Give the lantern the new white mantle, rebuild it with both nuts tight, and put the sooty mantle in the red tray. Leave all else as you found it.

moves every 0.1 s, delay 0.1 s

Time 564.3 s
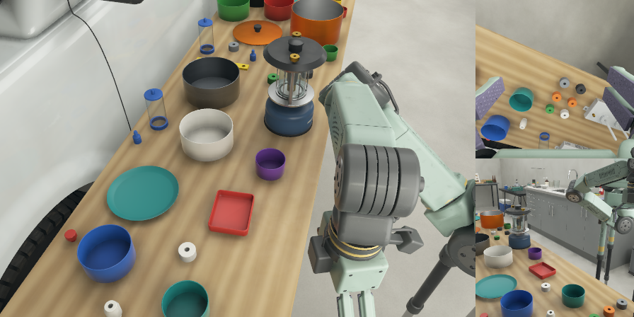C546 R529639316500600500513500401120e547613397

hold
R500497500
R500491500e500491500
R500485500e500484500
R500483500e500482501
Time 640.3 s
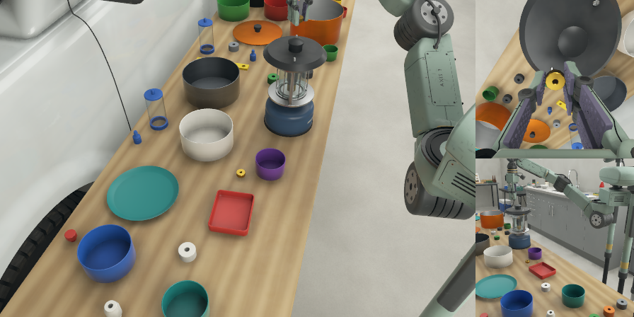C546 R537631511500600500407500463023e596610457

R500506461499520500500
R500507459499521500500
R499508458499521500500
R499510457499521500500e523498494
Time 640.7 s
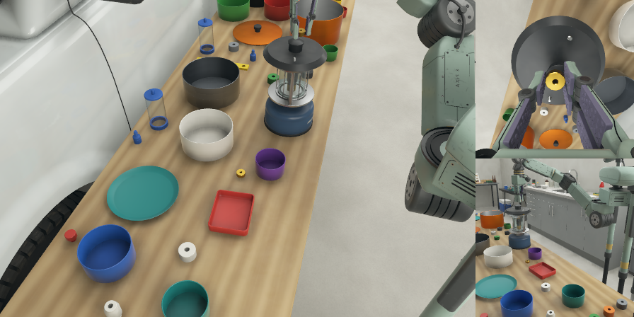C546 R537634495500600501400500491023e608608454

R499512457499521500500e521503497
R499515457499521500500e520505497
R499520458499521501500e518512501
R499526460499520501500e516512502
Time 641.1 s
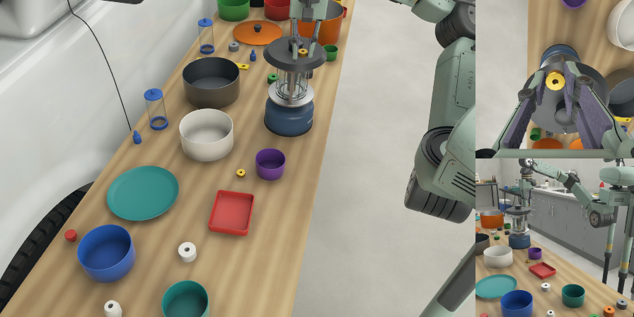C546 R537639478500600501402500520023e617608452

R499535467499521500500e515512502
R500543473499521500500e512520507
R499550480499520500500e511524509
R499556485499520501500
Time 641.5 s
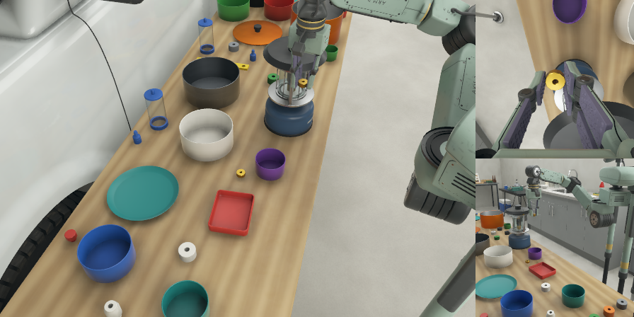C546 R537654465500600500412500548023e623614453

R500557489499519500500
R500559491500519500500e506531512
R499559493500517500500e504536514
R499560494500516501500e503530510
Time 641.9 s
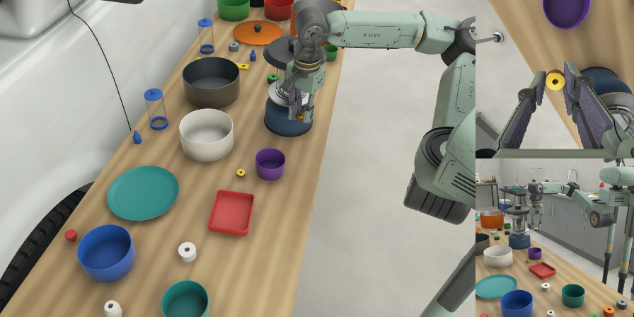C546 R537678460500600500428500570023e626623456

R500558495500515500500
R500553496500513501500
R500544498500510501500
R500533500500507500500
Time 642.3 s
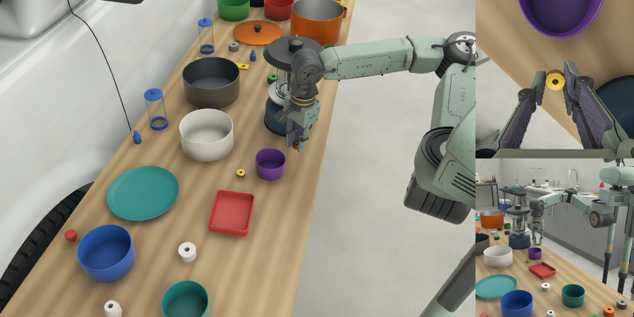C546 R536702458500600499443500582023e627634460

R500520500
R500510500500501500513
R500503500
hold
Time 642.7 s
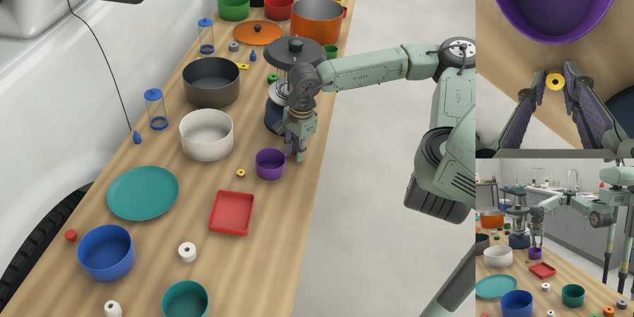C546 R536709458500600499447501585025e626638461

hold
hold
hold
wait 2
R500491500
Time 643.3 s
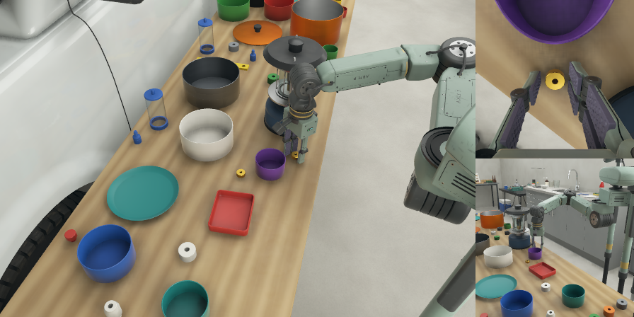C546 R536709458500600499447500585037e626638461

R500481500500499500500
R500467500500494500500
R500457501500487500524
R500449502500482500500
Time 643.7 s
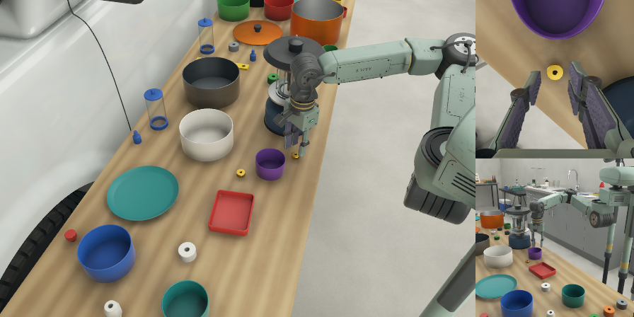C546 R536700458500600500443500582037e627635460

R500447502500481500500
R500446502500481500500
R500446503500481500500
R500445504500480500500
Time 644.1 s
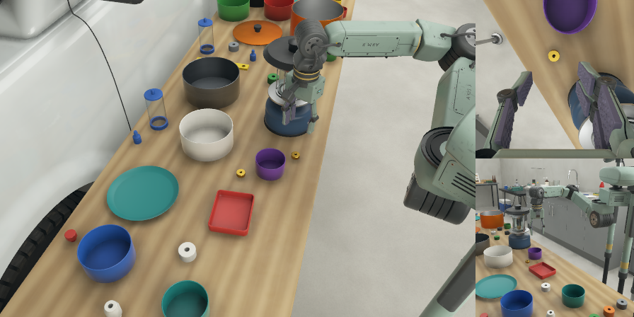C546 R537678459499600500423500564061e627628458

R500445504500480499500
R499446507500480499500
R499448511500480500500
R499454519500481500500
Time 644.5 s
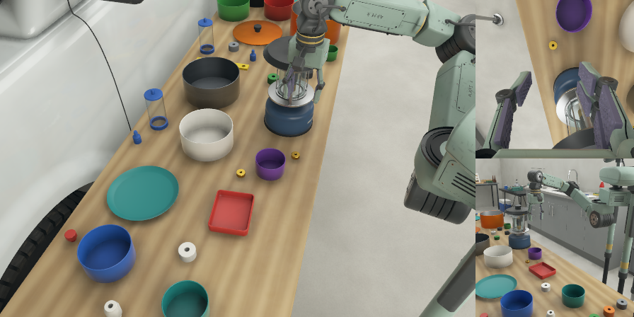C546 R537656462500600500409500541061e624622457

R499459528500481500500
R499468539500481499500
R499476546501480499500
R499483550501481500500e480494503
